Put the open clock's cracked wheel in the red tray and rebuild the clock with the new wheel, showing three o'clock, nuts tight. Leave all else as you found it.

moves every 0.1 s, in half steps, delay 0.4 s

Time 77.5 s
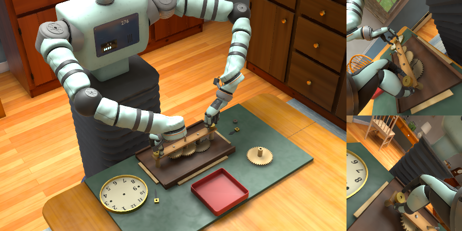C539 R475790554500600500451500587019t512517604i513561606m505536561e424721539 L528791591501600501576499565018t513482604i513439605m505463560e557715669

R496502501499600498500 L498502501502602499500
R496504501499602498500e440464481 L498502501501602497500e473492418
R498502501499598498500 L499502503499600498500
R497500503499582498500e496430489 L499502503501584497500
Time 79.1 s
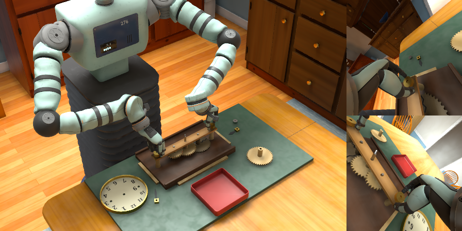C539 R474790553500600502570501428018t512518604i513561606m505536562e389738536 L527790591500600500441500419018t513482604i513439605m505463562e544723631

R498504501
L497502499
hold
hold
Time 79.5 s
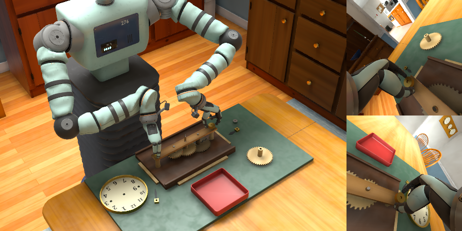C539 R475790554501600501518500402018t512518604i513561606m505536562e400753549 L527790591500600500406500466018t513482604i513439605m505463562e547728639

Rt500504500i500495500 Lt500496500i500504500
Ri500494500 Lt500495500i500505500
Rt500504500i500494500
Rt500504500i500498499 Lt500501500i500505500
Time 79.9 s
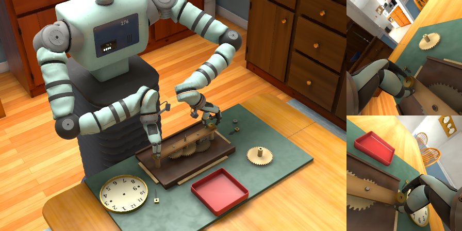C539 R475790554500600500518500402018t512518604i513561606m505536562e401754549 L527790591500600500406500466018t513482604i513439605m505463562e547728639

Rt501500500i500496499 Lt500496499i500504499
Rt501506499i501490498m500500499 Lt501492498i501508498m500500498
Rt501512497i502485496m500500497 Li501506498m500500497
Rt501515495i503482494 Lt501492498i501507498
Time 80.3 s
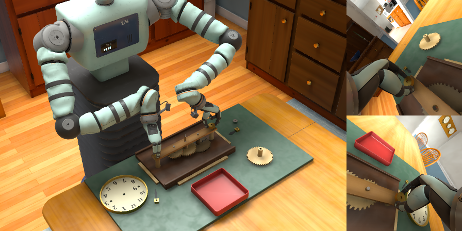C539 R475790554500600500518500402012t513522604i513557606m505536562e401754549 L527790591500600500406500466014t513479605i513443606m505463562e547728639

R498502501500484500500m500500497 L498502501500482500500m500500497
R498502501500442500500t502515495i503482494m500500497 L500502500500440500500t500492498
R498502501500406500500t501515496 L500500500500406500500t501491498m500500497
R498500501500394500500m500500497e441412432 L498500501500394500500t502489498i500508498
R499500503502390499500 L498500501500392500500t503488497i500510497m500500498
R499502503502390499500 L501500502500392500500t503487497i501512497m500500498
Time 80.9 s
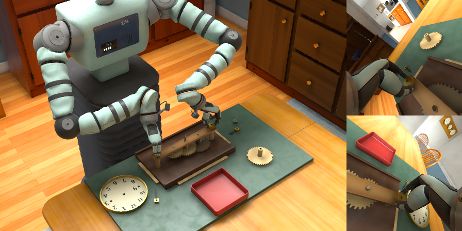C539 R475790554500600500523500403010t513523604i513555605m505536559e400752548 L527790591500600500408500460012t513478604i513444605m505463559e546727638

R497502503502392499500m500500498 L501500502498392501500t503485496i502513496m500500498
R497502505503394501500e510396465 L499500503498396501500t503484496i502514496m500500498
R497502505503400501500e549376470 L499500504501402502500m500499498
R497500499502416499500t503514496m500501499 L501500504501416502500
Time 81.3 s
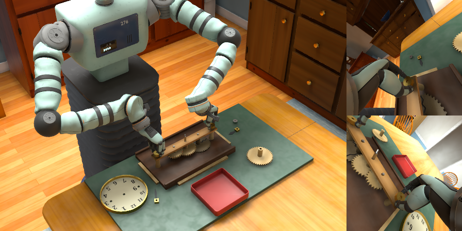C539 R475790554499600500584500446010t513523604i514555605m505536556e389736535 L527790591500600500461500408011t512477604i513444605m505463556e544720629

R501500496499430498500e528468495 L501502504498428501500
R499500498500430500500 L499500504498430501500
R496500501503414501500 L499500503500416500500
R498500501503398501500 L499502503500400500500
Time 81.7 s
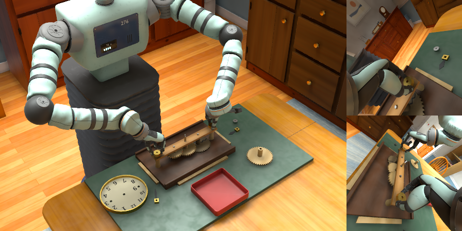C539 R474790554499600500597501524010t511524604i514556605m505536554e390715528 L527790591500600500539500408011t512477604i513445605m505463553e546718632

R499500503502392499500 L499502503498394501500t505484495
R499500503502392499500 L499502504498392501500
R497500503501392502500 L499502504500392500500
R497500503499390503500e594492533 L499500503500394500500e517472574
